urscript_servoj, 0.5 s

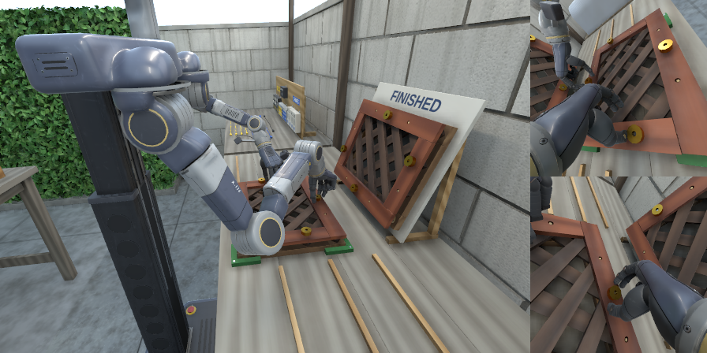R joints 8 36 -56 85 27 -68 6, 489 73 68, 0 0 -100, 70 71 0, 40, tips 15 19 124, 24 74 126, 6 74 125, -10 40 66, -21 39 60. L joints 89 75 -118 113 93 -44 -51, 336 223 68, 0 0 -100, -39 92 0, 44, tips 10 -15 124, 24 -74 126, 6 -74 125, -10 -40 66, -21 -39 59. Torso joints 633. Base. Camera 221 -696 536, 9 90 -43, 99 -12 -4
servoj([0.1315, 0.6277, -0.9711, 1.4768, 0.4650, -1.1815, 0.0994]) # right
rq_move(149) # right
set_thumb([0.015, 0.019, 0.124]) # right
set_index([0.024, 0.074, 0.126]) # right
set_middle([0.006, 0.074, 0.125]) # right
set_ring([-0.010, 0.040, 0.066]) # right
set_little([-0.021, 0.039, 0.060]) # right
servoj([1.5456, 1.3021, -2.0633, 1.9737, 1.6183, -0.7612, -0.8886]) # left
rq_move(138) # left
set_thumb([0.010, -0.015, 0.124]) # left
set_index([0.024, -0.074, 0.126]) # left
set_middle([0.006, -0.074, 0.125]) # left
set_ring([-0.010, -0.040, 0.066]) # left
set_little([-0.021, -0.039, 0.059]) # left
set_torso([0.633])
set_base([0.000, 0.000, 0.0000])

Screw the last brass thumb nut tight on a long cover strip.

servoj([0.1289, 0.6284, -0.9713, 1.4750, 0.4643, -1.1810, 0.1011]) # right
rq_move(150) # right
set_thumb([0.015, 0.019, 0.125]) # right
set_little([-0.021, 0.040, 0.059]) # right
servoj([1.6744, 1.3766, -2.1150, 2.1172, 1.5393, -0.6887, -0.7369]) # left
rq_move(157) # left
set_thumb([0.015, -0.021, 0.124]) # left
set_ring([-0.010, -0.041, 0.065]) # left
set_base([0.000, 0.000, -0.0005])
